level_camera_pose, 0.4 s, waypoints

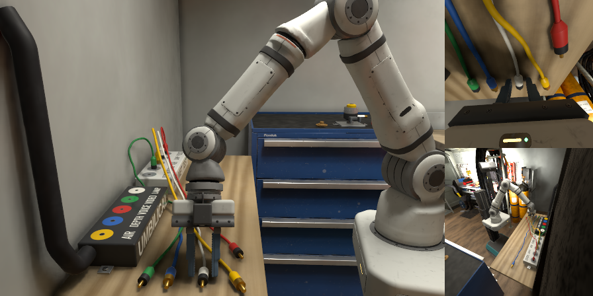R -35 360 536, 0 89 -45, 100 0 -1, 30. Camera 379, 0 25 97, 100 0 0
R491590384500589455600500499030

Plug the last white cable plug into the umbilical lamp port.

R491590384499589455600500499000
